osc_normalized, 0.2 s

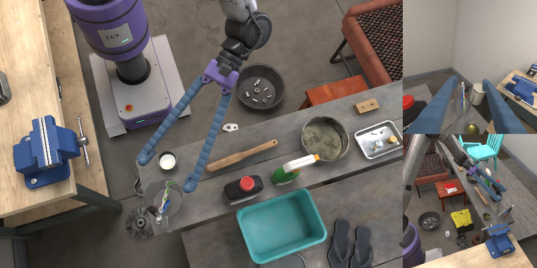R 806 63 991, 57 -70 -44, -74 -67 10, 110. Camera 1000 100 1793, -31 9 -95, 30 95 -1

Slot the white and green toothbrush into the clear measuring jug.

[-0.012, 0.011, 0.025, 0.000, 0.000, 0.000, -0.16]
